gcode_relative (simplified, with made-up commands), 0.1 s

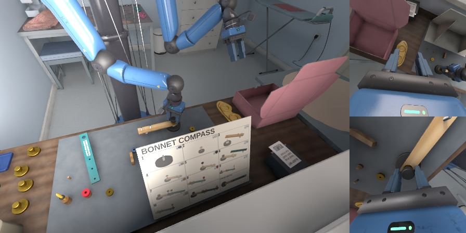R 418 91 70, 0 1 -100, -86 -52 0, 38. L 444 408 346, 61 0 -79, 0 -100 0, 45. Base. Camera 855 -206 689, -54 38 -75, 53 85 4

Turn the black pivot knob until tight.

T1 G91 G1 X0.0 Y0.0 Z0.0 A-0.2 B-0.1 C12.7 S38.4
